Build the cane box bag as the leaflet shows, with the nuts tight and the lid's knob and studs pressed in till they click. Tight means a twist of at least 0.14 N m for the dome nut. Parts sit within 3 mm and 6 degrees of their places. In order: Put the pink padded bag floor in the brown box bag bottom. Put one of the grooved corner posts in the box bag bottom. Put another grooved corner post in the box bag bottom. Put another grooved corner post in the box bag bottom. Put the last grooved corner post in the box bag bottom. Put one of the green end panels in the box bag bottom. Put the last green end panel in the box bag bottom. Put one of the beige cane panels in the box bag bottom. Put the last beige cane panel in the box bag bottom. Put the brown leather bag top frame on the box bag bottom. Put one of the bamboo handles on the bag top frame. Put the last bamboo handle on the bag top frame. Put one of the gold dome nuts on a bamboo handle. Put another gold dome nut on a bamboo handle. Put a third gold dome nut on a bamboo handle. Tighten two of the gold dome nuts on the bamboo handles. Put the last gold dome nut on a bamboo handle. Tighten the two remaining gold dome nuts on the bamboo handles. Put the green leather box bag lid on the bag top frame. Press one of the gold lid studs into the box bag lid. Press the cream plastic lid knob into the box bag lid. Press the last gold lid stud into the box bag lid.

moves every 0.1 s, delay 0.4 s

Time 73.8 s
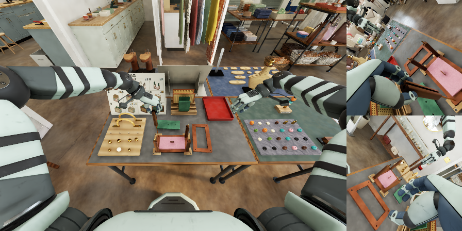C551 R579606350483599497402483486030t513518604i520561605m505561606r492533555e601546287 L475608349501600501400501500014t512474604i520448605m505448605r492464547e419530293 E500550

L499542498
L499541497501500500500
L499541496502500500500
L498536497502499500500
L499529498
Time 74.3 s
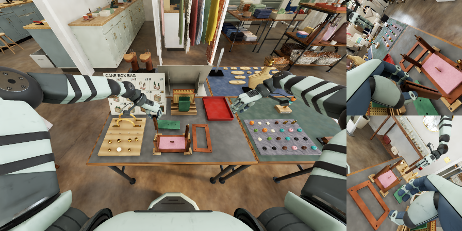C551 R579606350483599497402483486030t513518604i520561605m505561606r492533555e601546287 L475621349500600502400500500014t513474604i520448605m505448605r492464547e420534296 E500550

L499518498
hold
hold
hold
hold
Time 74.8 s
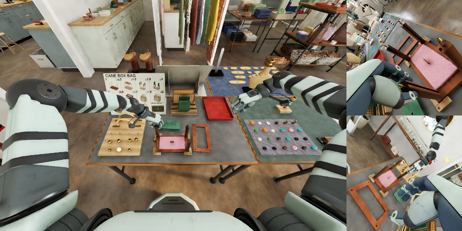C551 R579606350483599497402483486030t513518604i520561605m505561606r492533555e601545287 L475640348500600504400500499014t513474604i520448605m505448605r492464547e422545303 E500550

hold
L499500499500501500500t501492498i499503499m500504498
Lt500497500i500501500m500501500
Lt500501500i500499500m500499500
hold
Lt500501500i500499500m500499500
Lt500501500i500499500m500499500
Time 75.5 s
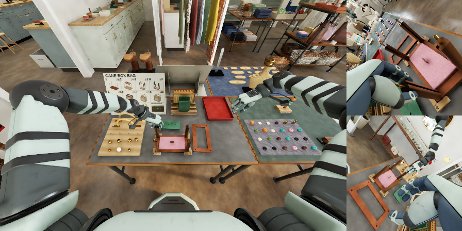C551 R579606350483599497402483486030t513518604i520561605m505561606r492533555e601545287 L475641348500600504400500500014t513474604i520448605m505448605r492464547e422546303 E500550

Lt500503500i500497500m500497500
Lt500506500i500494500m500493500r500501502
Lr500501504
Li500496500r500501504
Lr500501505
Lr500501505
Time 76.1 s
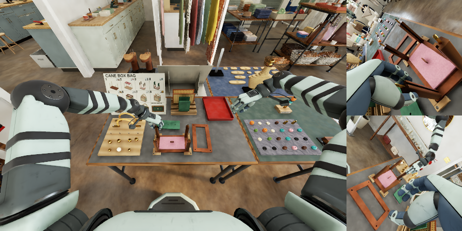C551 R579606350483599497402483486030t513518604i520561605m505561606r492533555e601545287 L475641348500600504400500500019t512477605i520445605m505445606r492464547e422546303 E500550

hold
hold
Lr500500501
Lr500500501
hold
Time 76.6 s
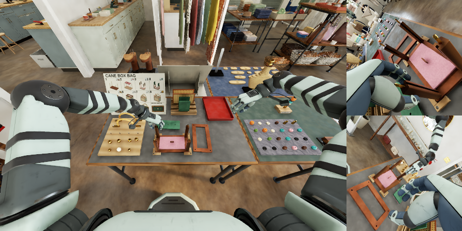C551 R579606350483599497402483486030t513518604i520561605m505561606r492533555e601545287 L475641348500600504400500500030t512482605i520440605m505439606r492466553e422546303 E500550

hold
Rt500499501i500501501
Rt500493502i500508502m500505501r500499505
Rt500483501i499517501m500514501r499502522
Rt500476499i498524499m499520501r498524543
Rt500478497i497518498m498521500r498548542
Ri498512497m499517498r499550526
Rt500493498m499510498r499537506
Ri500503499r500515499
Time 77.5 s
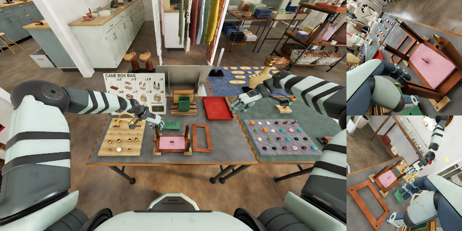C551 R579606350483599497402483486050t513508606i520572607m505569607r491532568e601545287 L475641348500600504400500500030t512482605i520440605m505439606r492466555e422546303 E500550

Rr500508498
Rr500504499
hold
hold
R485505503500511499500 L499482499
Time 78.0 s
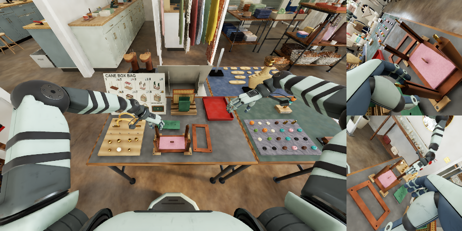C551 R579606350483599497402483486080t513490603i518589604m503589605r489586603e601545287 L475641348500600504400500500030t512482605i520440605m505439606r492466555e422546303 E500550

R471511508500522498500 L498464498
R464513510500528497500 L488456492500501499500
R461515511501531497500 L476457486500502498500e476478476
R459515512501531497500 L462467480499503497500
R459516513500531497500 L452478475499504496500
R459516514499532497500 L449483473498504495500
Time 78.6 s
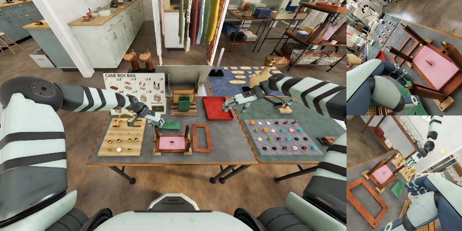C551 R573609352484599499401484502080t513490603i518589604m503589605r489590602e601543284 L474634348500600504400500500030t512482605i520440605m505439606r492466556e421541300 E500550

R459517514499532498500 L448484472498504495500
R459516513500532498500 L448484472498504496500
R460516513499532498500 L449484472498504496500
R460516514499531498500e457502529 L449484472498504496500
R460516514499530498500t500507501i500495501m500498500r500498500 L450484473498504496500
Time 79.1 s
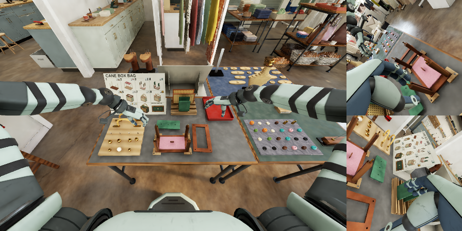C551 R552618360491599505419490557080t513489603i518589604m503589605r489590602e599540286 L454617337507600503400506506030t512482605i520440605m505439606r492466556e405532284 E500550

R465514512499528499500t500510501i500491501m500494500r500495500 L458486478498503497500
R472511509499523499500t500513501i500489501m500491500r500491500 L468490483498502498500
R485506505500513500500t500512500i500489500m500489500r500490500 L484494490
R496502501500504500500t500512500i500489500m500489500r500489500 L496497496
R503500499t500512500i500489500m500489500r500489500 L502498499500501501500
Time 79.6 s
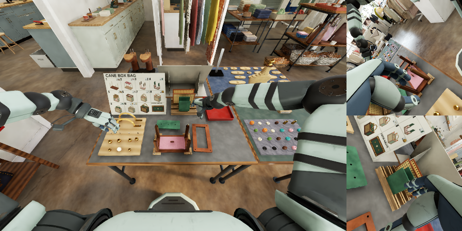C551 R531627368498600505464495593080t513491603i518588604m503589605r489589602e579539299 L427608323516599500402515512030t512482605i520440605m505439606r492466556e392529266 E500550

Rt500512500i500489500m500489500r500489500
Rt500512500i500489500m500489500r500489500
Rt500504500i500493500m500488500r500489500
Rt500502500i500495500m500493500r500493500
R501498499t500502500i500496500m500495500r500495500
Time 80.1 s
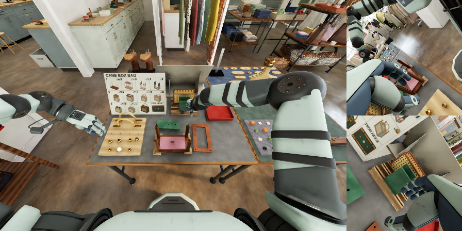C551 R523630371500600504485496599050t513509604i518571605m503574605r489575602e566541304 L418606318517598498403518514030t512482605i520440605m505439606r492466556e391529262 E500550

Rm500497500r500496500
Rt500503500
Rt500503500i500498500
Rt499500500i500501500
Rt500501500i500499500 B503500500
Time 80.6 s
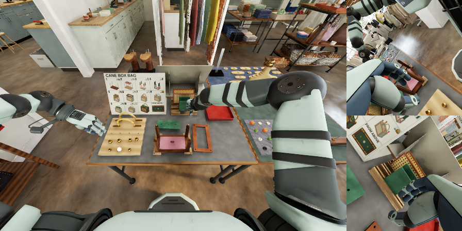C551 R523630371500600504485496599029t513518604i518559605m503560605r490561602e566541304 L418606318517598498403518515030t512482605i520440605m505439606r492466556e392529262 E500550

Ri500501500 B512501500
B523502501
B534503501
B541504501
B544504501
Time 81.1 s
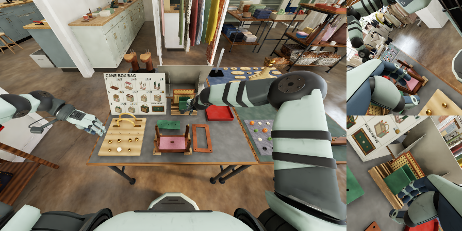C551 R523630371500600504485496599024t512521604i518557605m503558605r490558602e566541304 L418606318517598498403517515030t512482605i520440605m505439606r492466556e391529262 E500550

B542504501
B537503501
B528502501
B516501501
hold
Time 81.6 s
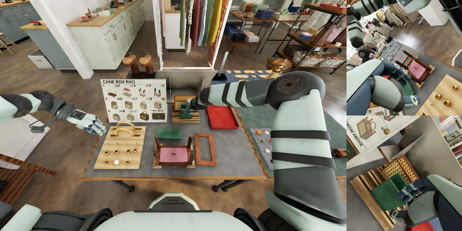C551 R523631371500600504485496599024t513521604i518558605m503558605r490558602e566541301 L418606318517598497403518515030t512482605i520440605m505439606r492466556e392529259 E500550

hold
hold
hold
hold
hold
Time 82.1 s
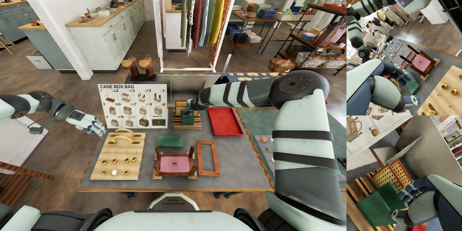C551 R523630370500600504485496599024t513521604i518558605m503558605r490558602e567540303 L418606317517598497403518515030t512482605i520440605m505439606r492466556e391528260 E500550

hold
R501499497
hold
hold
R501516501t500502500i500497500m500498500r500497500
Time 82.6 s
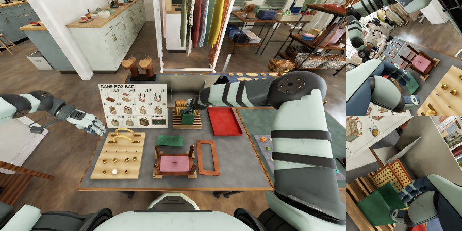C551 R523630371500600504485496599024t513521604i518558605m503558605r490558602e566541303 L418606318517598497403518515030t512482605i520440605m505439606r492466556e391529261 E500550

R501530502i500498500m500499500
R501530501t500507499i500496499m500498500
R501520499t500501500i500499500m500498500
R501510498t500503500i500498500m500499500
Rt500498500i500500501m500499500
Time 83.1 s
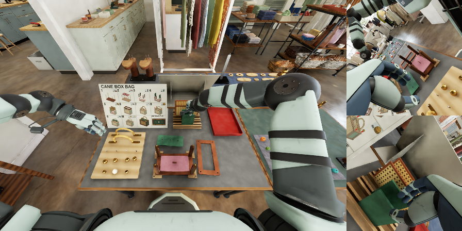C551 R523635372500600504485496599022t513522604i518557605m503557605r490557602e566542305 L418606318517598498403517515030t512482605i520440605m505439606r492466556e391529262 E500550

Rt500499500
R501500499t500500501i500499500m500499500r500498500
R501500499t500503500i500495499m500495500r500495500
Rt500504500i500493499r500495500
Rt500505500i500495500m500495500r500495500
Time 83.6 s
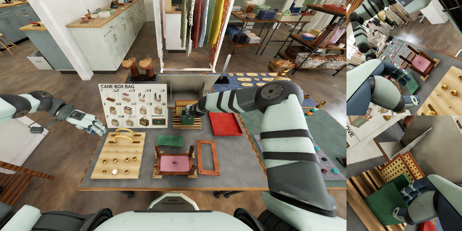C551 R523643372500600504485496599017t513525604i518554606m503555605r490555602e564549308 L418606318517598498403518515030t512482605i520440605m505439606r492466556e391529262 E500550

Rt500504500i500496500m500495500r500495500
Rt500504500i500496500m500495500r500495500
Rt500505500i500495500m500495500r500495500
Ri500495500m500495500r500495500
Rt500502499i500499499m500500499r500495500
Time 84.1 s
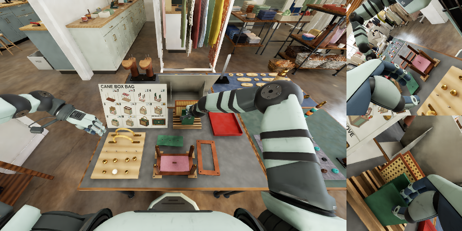C551 R523643372500600504485496599008t513528604i518549605m503550605r490550602e564549308 L418606318517598498403518515030t512482605i520440605m505439606r492466556e391529262 E500550

Rt500506497i500497498m500500499
Rt501511496i499495497m500499499
Rt501512496i499494498m500498499r500498499
Rr500497499
Ri500493497
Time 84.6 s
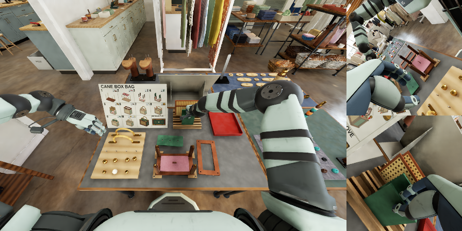C551 R523643372500600504485496599002t513530605i518546606m503545605r489542603e564549308 L418606318517598498403518515030t512482605i520440605m505439606r492466556e391529262 E500550

hold
hold
Rr501498499
hold
R502499499
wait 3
R501483499
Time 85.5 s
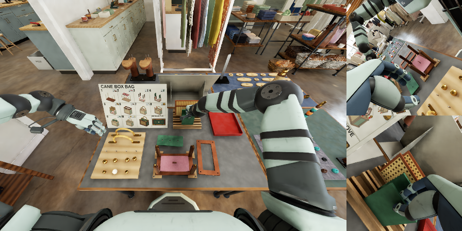C551 R523643372500600504485496599000t513532604i518546605m503544604r489541603e564549308 L418606318517598498403518515030t512482605i520440605m505439606r492466556e391529262 E500550

R501466499
R501453499
R501445498
R501443496500499500500e506472482
R501447492500496500500i499493498r501497498e510475481
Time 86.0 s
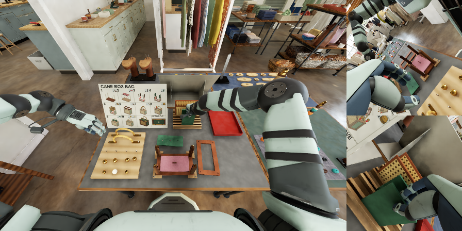C551 R523638372500600504485496599000t513532604i518546605m503544604r489541603e565547307 L418606318517598497403518515030t512482605i520440605m505439606r492466556e391529261 E500550

R501463478500485500500
R501480463500475499500
R502490455500470499500t500510496r500499500
R502492453500469500500
R501492453501469500500
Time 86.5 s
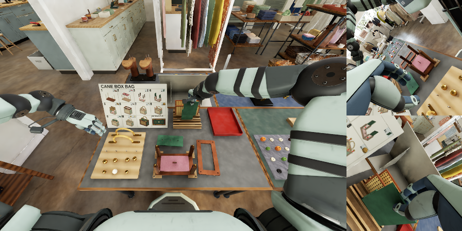C551 R523610369500600505479495598000t513532604i517546605m503544604r490541602e569531297 L418606318517598498403518515030t512482605i520440605m505439606r492466556e392529262 E500550

R501493454501470500500
R501493454500469500500e528505480
R501493454500469500500e525507482
R501495454501470500500e521506483
R501498454501469500500e517506486
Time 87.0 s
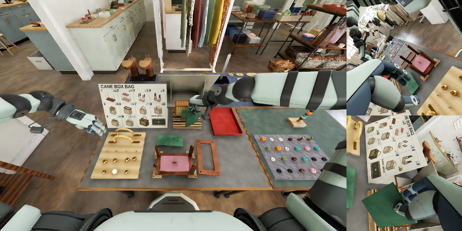C551 R523604345499600506430495571000t513532604i517546606m503544604r490541602e587526284 L418606318517598498403517515030t512482605i520440605m505439606r492466556e391529262 E500550

R501499454500469500500
R501500455500470500500t499509497r500498499
R501503460500474500500
R501504469500480500500
R501502482500488500500
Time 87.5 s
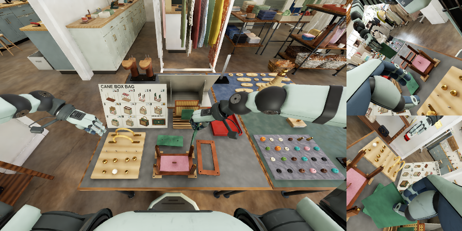C551 R524602320496600507402494520000t513532604i517546606m503544604r490541602e600528273 L418606318517598498403517515030t512482605i520440605m505439606r492466556e391529262 E500550

hold
hold
hold
hold
R500503499501497500500
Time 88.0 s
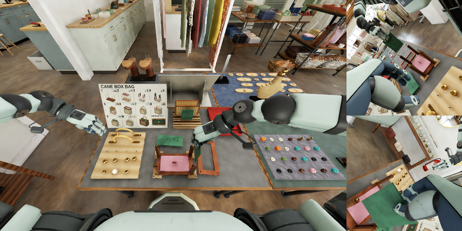C551 R524603304493600506402495483000t513532604i517546605m503544604r489541602e604529269 L418606318517598498403517515030t512482605i520440605m505439606r492466556e391529262 E500550

R499506498501494500500
R499508499
R500510500
R501511499
R501509498
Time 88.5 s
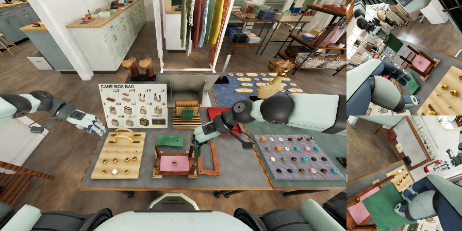C551 R523604304493600506402495480000t513532604i517546605m503544604r489541602e603529270 L418606318517598498403517515030t512482605i520440605m505439606r492466556e391529262 E500550

R500505499501500499500
hold
hold
hold
hold
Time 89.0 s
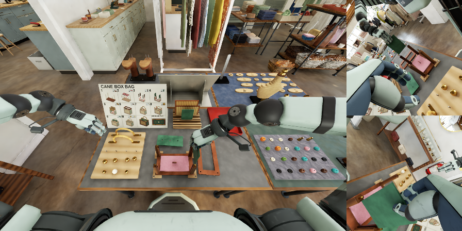C551 R523610304493600506403495478001t513532604i517546605m503544604r489541602e602531273 L418606318517598498403517515030t512482605i520440605m505439606r492466556e391529262 E500550

R501500498
R501501498
R500502498
R500502499
R500501499
R501501499
R501502498
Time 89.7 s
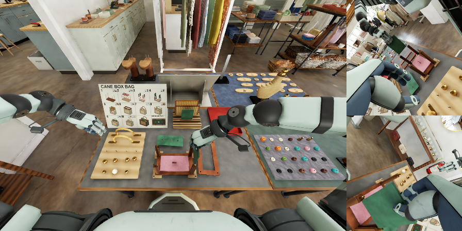C551 R523610304494600507402496478000t513532604i517546605m503544604r489541602e602530274 L418606318517598498403517515030t512482605i520440605m505439606r492466556e391529262 E500550

R501502497
R500502497
R500503497
R501503498
R501503499
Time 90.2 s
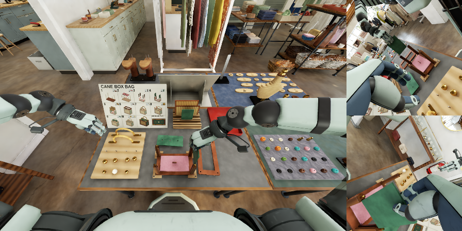C551 R523611304494600507402496478000t513532604i517546605m503544604r489541602e601531274 L418606318517598498403517515030t512482605i520440605m505439606r492466556e391529262 E500550

R501503500499499501500
R501503502497499501500
R501502503
R500500501499500500500
hold
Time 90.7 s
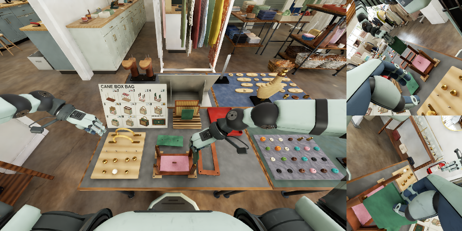C551 R523613303494600507402496478001t513532604i517546605m503544604r489541602e601531275 L418606318517598498403517515030t512482605i520440605m505439606r492466556e391529262 E500550

hold
R501500499
R501506501499500500500
R501517503496500500500
R501526504495500500500
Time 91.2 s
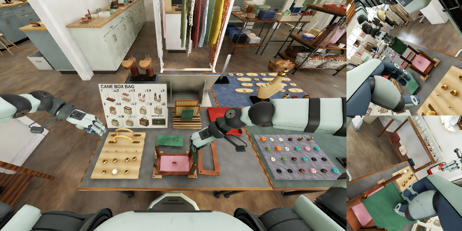C551 R523614304493600504403494477001t513532604i517546605m503544604r489541602e601532277 L418606318517598498403517515030t512482605i520440605m505439606r492466556e391529262 E500550

R501530502
R501529499t498509497i500492497m500499500
R501526498e497516514
R501519498e498513511
Re499506505
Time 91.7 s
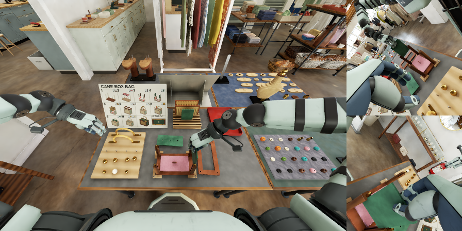C551 R523621306493600499403493478001t513532604i517546605m503544604r489541602e599535282 L418606318517598498403517515030t512482605i520440605m505439606r492466556e391529262 E500550

hold
hold
hold
hold
R501508500500501499500
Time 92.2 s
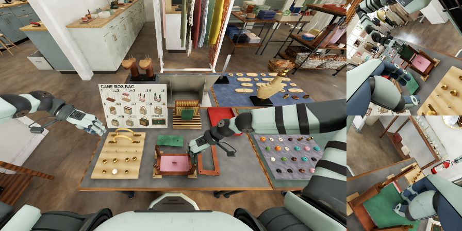C551 R523633306493600498403493478001t512532604i517545605m503544605r489541602e597541288 L418606318517598498403517515030t512482605i520440605m505439606r492466556e391529262 E500550

R501517500
R500520500500501500500
R500518499
R501511499
hold
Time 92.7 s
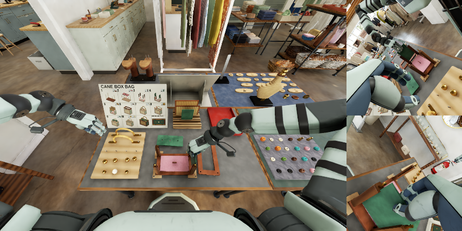C551 R523634306494600498403494478001t512532604i517545605m503544605r489541602e597542289 L418606318517598498403517515030t512482605i520440605m505439606r492466556e391529262 E500550

hold
hold
hold
Rt500508498i500495498r501499499
Rt500503499i500498499r500499500
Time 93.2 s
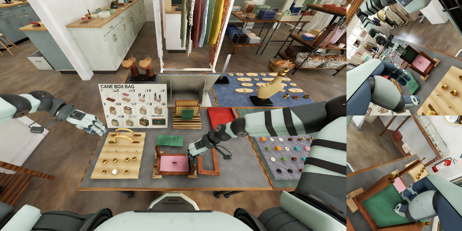C551 R523641306494600498402494479001t512531604i517545605m503544605r489541602e595546293 L418606318517598498403517515030t512482605i520440605m505439606r492466556e391529262 E500550

Rt500499500i500501500m500501500r500501500
hold
Rt500499500i500501500m500502500r500501500
Rt500499500i500501500r500502500
Rt500497500i500503500m500504500r500503500
Rt500494500i500507500m500508501r500509500
Rt500494500i500508500m500509501r500513500
Rr500510500
Rr500507500
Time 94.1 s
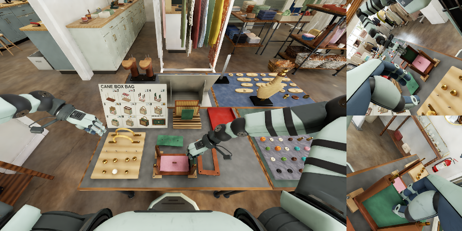C551 R523641306494600498402494479004t513529605i518547605m503546605r489542602e596546293 L418606318517598498403517515030t512482605i520440605m505439606r492466556e391529262 E500550

hold
hold
hold
hold
hold
